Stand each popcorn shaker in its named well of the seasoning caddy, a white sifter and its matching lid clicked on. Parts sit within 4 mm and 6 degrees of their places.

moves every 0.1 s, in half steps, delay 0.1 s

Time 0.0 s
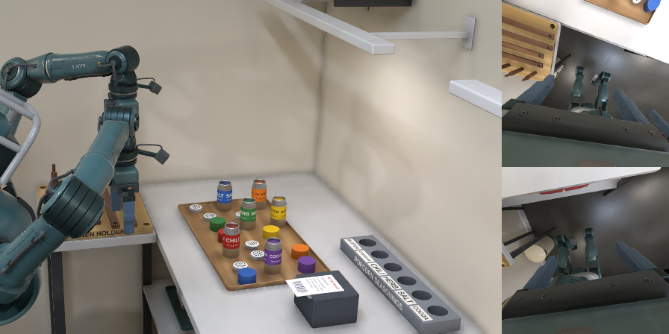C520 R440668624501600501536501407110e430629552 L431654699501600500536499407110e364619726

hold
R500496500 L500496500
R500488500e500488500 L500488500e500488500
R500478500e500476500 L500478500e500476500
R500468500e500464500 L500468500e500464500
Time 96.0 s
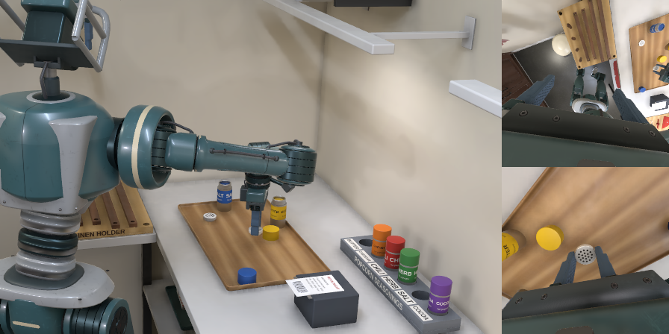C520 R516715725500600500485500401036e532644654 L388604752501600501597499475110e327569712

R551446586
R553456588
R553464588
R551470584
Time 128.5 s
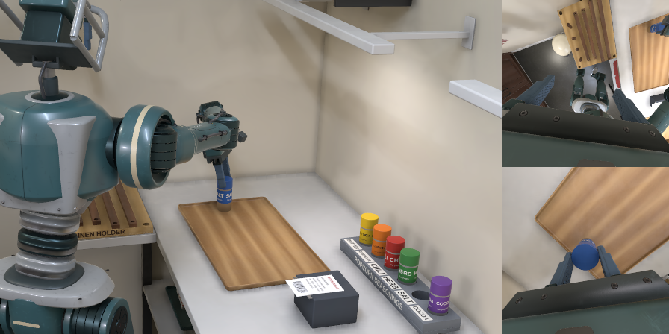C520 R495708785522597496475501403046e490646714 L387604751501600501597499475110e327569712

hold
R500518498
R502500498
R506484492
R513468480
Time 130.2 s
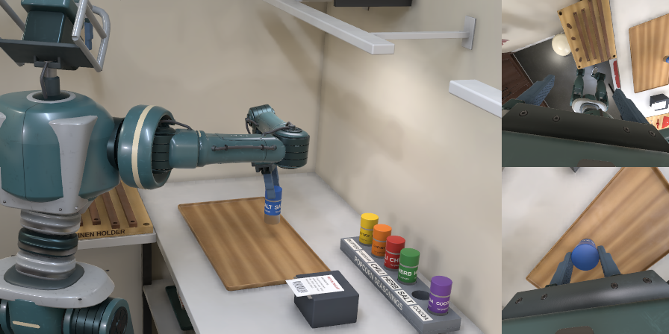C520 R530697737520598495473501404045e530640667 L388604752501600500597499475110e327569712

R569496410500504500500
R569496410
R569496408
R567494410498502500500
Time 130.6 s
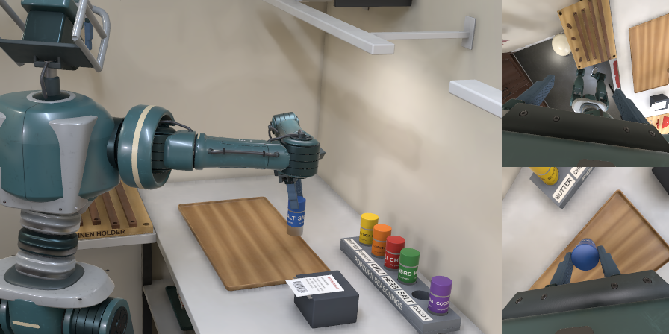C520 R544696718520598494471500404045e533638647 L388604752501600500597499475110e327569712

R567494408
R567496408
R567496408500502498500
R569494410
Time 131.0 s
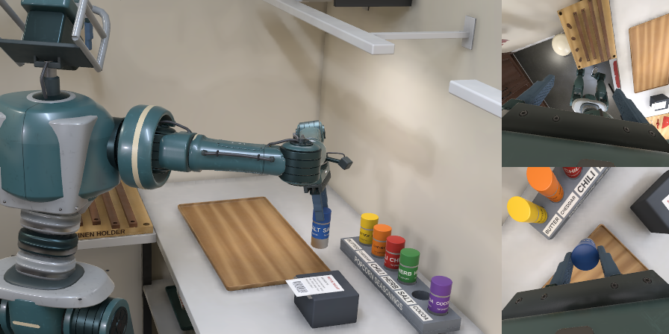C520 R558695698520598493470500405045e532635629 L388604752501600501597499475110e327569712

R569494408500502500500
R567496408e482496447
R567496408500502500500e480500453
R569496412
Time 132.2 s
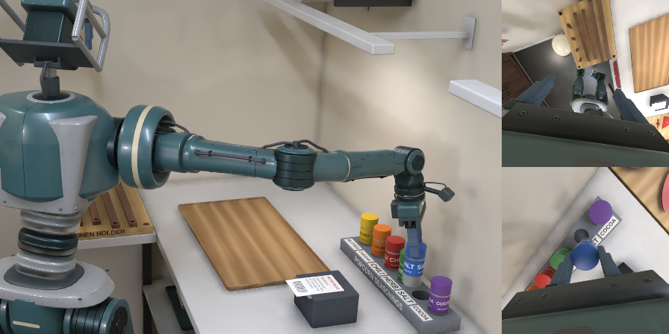C520 R607693648519598493466500406045e529633620 L388604752501600501597499475110e327569712

R528500505
hold
hold
hold
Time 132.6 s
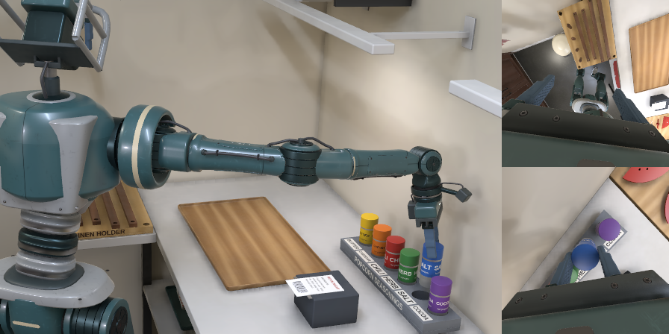C520 R614693648520598492465499406045e532635630 L388604752501600501597499475110e327569712

hold
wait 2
R498500502
hold
hold
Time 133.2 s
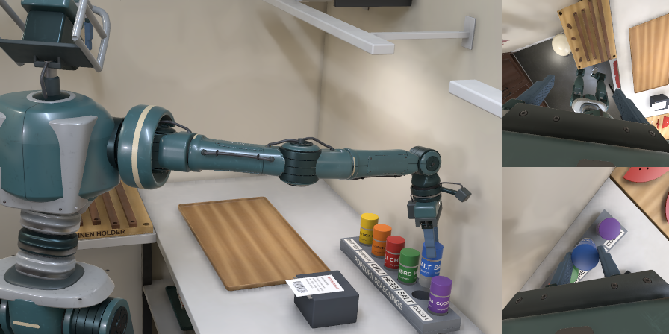C520 R614693649520598492465500406045e532635630 L388604752501600501597499475110e327569712

R500500498
hold
hold
R496510502
R492520504
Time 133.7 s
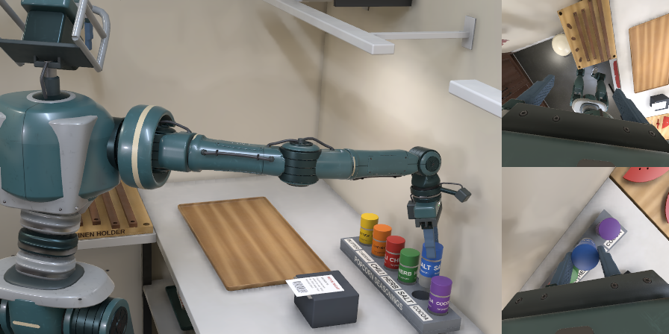C520 R614693648520598492465500406045e532635630 L388604752501600501597499475110e327569712

R488526504
R486530506
R492532504
R498532500
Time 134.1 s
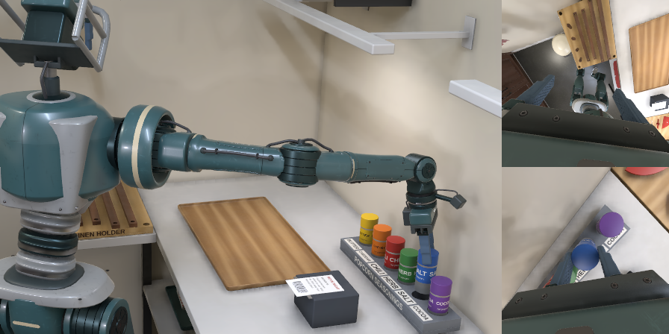C520 R612699650520598492465500406045e531635628 L388604752501600501597499475110e327569712

R500532500
R500530500
R500522500
R498514500
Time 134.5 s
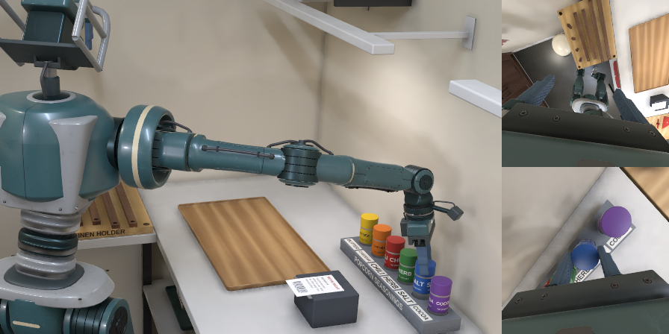C520 R612706650520598492465500406045e532636629 L388604752501600501597499475110e327569712

hold
R500506500
hold
hold
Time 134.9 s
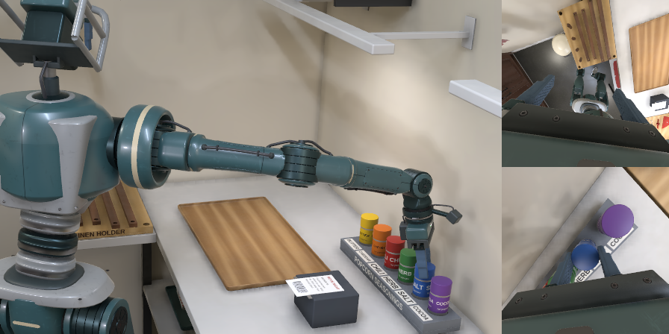C520 R612707650521598492465500406045e532636630 L388604752501600501597499475110e327569712

R500504500500500502513
R500502500
hold
hold
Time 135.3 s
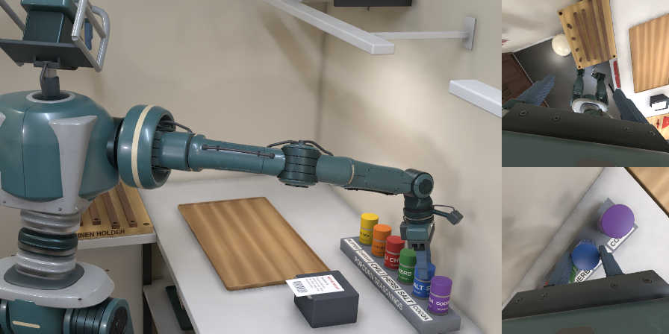C520 R612707650520598493465500406054e532636630 L388604752501600501597499476110e327569712

hold
hold
R500484502
R500466502
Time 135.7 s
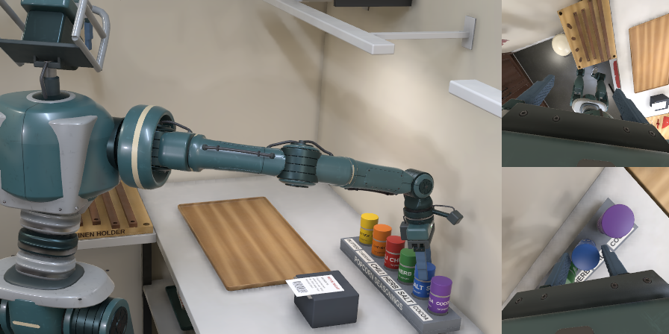C520 R612707650520598492465500406058e532636630 L388604752501600501597499475110e327569712

R494442498
R484428495
R463428483e480486431
R445442474e469488415
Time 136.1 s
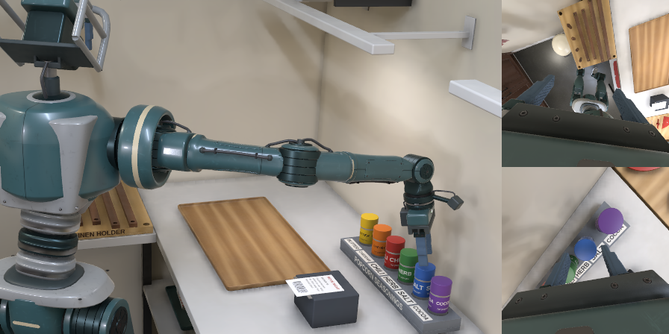C520 R610696649520598493465500406058e531634625 L388604752501600501597499475110e327569712

R429464468e461490409
R425482470e457490417
R439492476
R459496483
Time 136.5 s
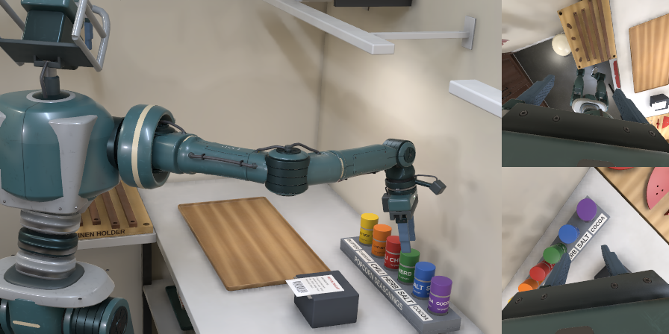C520 R594687643520598493465500406058e521631604 L388604752501600501597499475110e327569712

R480500491
hold
hold
hold
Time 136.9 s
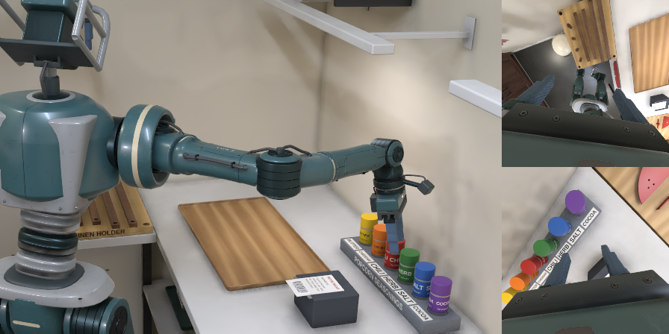C520 R591687641520598493465500406058e520631602 L388604752501600501597499476110e327569713

hold
hold
hold
hold
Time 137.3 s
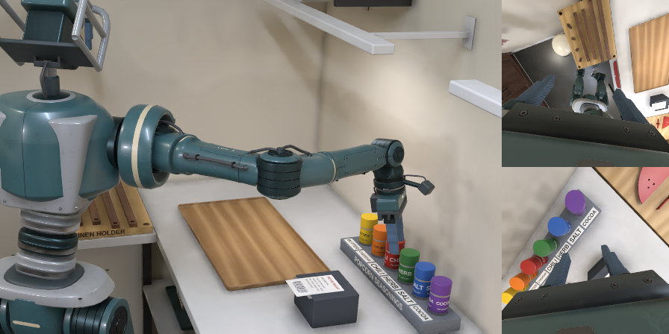C520 R591687641519598493465500406058e520631602 L388604752501600501597499475110e327569712

hold
hold
hold
hold
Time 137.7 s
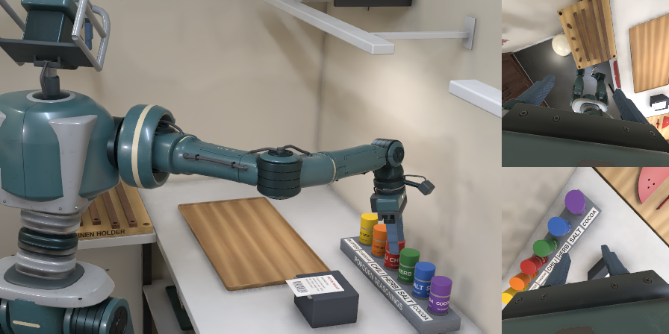C520 R591687641519598493465500406058e520631602 L388604752501600501597499475110e327569712

done
